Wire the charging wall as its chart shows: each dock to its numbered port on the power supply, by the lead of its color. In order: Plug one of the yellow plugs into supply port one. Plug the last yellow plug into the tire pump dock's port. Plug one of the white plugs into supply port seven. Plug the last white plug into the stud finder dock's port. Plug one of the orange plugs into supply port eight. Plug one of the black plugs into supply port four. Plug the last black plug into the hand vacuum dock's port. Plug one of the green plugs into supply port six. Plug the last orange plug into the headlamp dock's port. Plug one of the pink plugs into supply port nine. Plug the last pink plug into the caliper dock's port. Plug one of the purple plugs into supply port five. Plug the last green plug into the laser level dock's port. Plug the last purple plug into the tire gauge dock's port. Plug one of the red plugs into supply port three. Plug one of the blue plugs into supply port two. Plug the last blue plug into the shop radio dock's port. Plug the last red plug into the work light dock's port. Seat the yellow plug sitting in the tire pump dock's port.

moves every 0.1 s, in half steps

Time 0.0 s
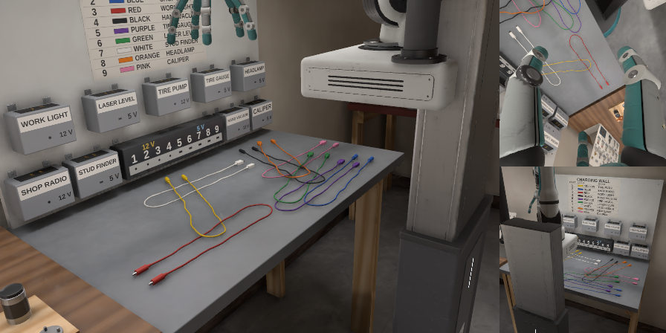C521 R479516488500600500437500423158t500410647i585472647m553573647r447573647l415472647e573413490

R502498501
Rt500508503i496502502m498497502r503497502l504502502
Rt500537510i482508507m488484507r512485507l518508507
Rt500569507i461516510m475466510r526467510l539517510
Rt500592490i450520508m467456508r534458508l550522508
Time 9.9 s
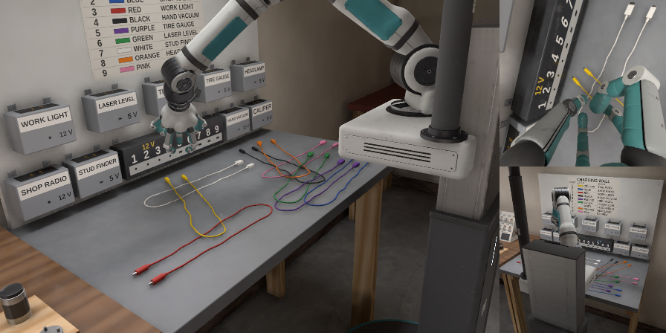C521 R444593547484584552514554417033t500500647i526492608m522530647r479529646l474491608e536483513

R442556540518474497500
R451566532513478498500
R472572520508486501500
R489572509506492502500
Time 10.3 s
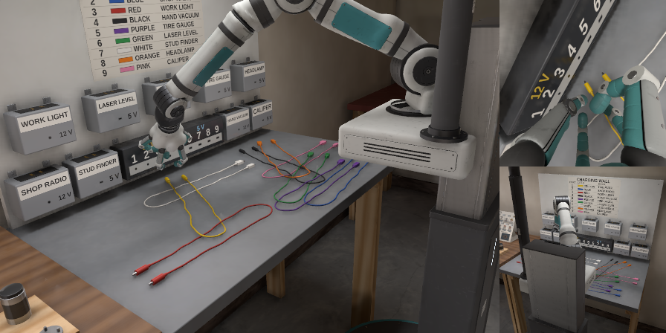C521 R431609556476578557530562428033t500500647i526492608m522530647r479529646l474491608e526497515

R499558504
R500540500
R503522499
R504510499
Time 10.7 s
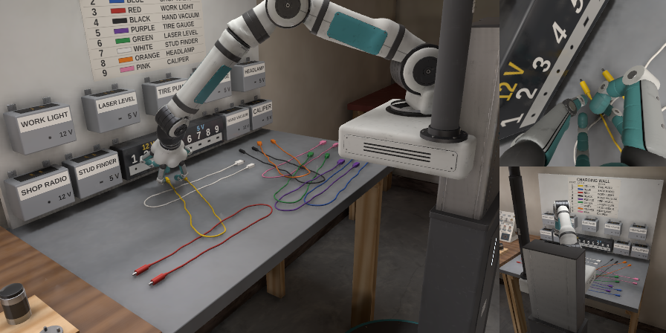C521 R430619556475577558531563429033t500500647i526492608m522530647r479529646l474491608e523503515

hold
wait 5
R503496499
hold
hold
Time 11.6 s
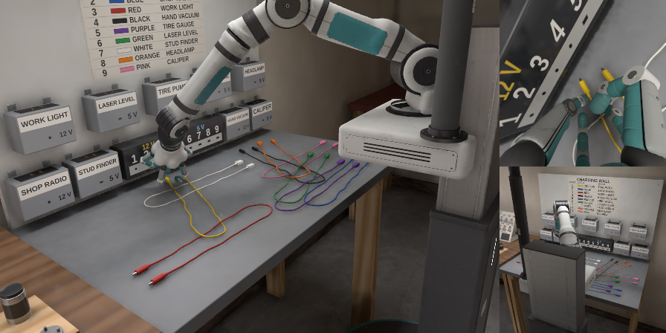C521 R430620556475577558531563429033t500500647i526492608m522530647r479529646l474491608e523503515

hold
Rt500513489m496495501r503495501
Rt500516486
Rt500516486r504495501
Rt500512485m496494500r504495501
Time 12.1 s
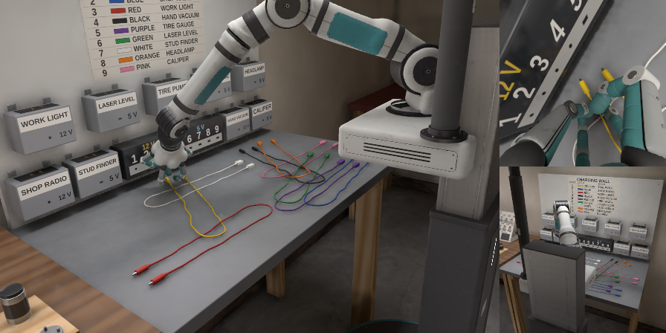C521 R430620556475577558531563429036t500516633i526492608m518525648r482525647l474491608e523503515

Rt500509486m495494499r504495500
Rt500507487m495493499r505494499
Rt500505487m495494499r505494499
Rt500504486
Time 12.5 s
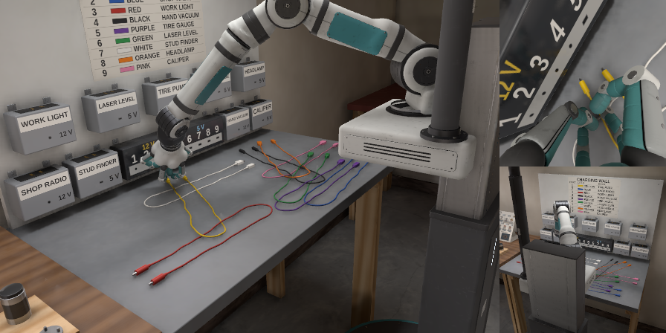C521 R430620556475577558531563429031t500525615i526492608m513518647r487518647l474491608e523503515

Rt500503486
Rt500502487
hold
hold
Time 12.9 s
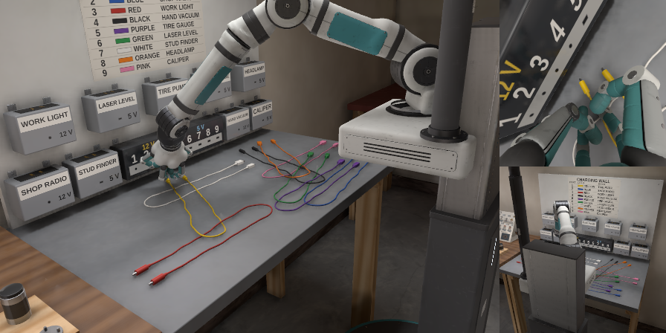C521 R430620556475577558531563429030t500528601i526492608m512517647r488517647l474491608e523503515

R500512513
R496526524
R497532522
R497530514
